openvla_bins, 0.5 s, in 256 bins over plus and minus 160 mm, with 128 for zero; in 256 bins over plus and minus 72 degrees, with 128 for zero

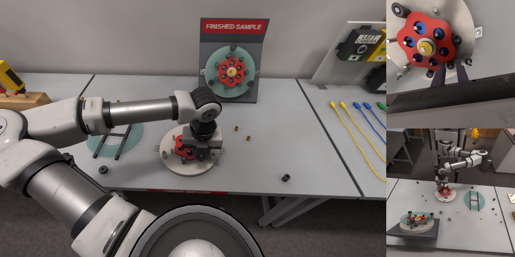R 26 88 575, 0 64 77, 100 3 -3, 25. Base. Head 3 50. Camera 549, 0 -64 -77

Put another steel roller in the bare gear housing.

155 113 100 128 128 128 79 128 128 128 128 128
